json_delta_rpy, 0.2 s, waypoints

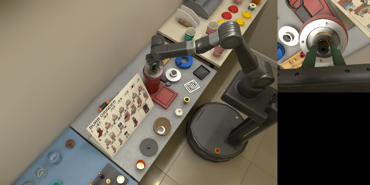R 625 304 287, 0 0 -100, 51 86 0, 33. Base. Camera 235 1036 1450, 27 -39 -88, -79 -61 3

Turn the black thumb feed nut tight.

{"arm": {"position": {"x": -0.7, "y": -0.5, "z": 0.2}, "rotation": {"roll": 0.0, "pitch": 0.1, "yaw": 28.5}, "grip": 0.00}, "base": {"forward": 0.0, "left": -0.1, "turn_left": 0.0}}
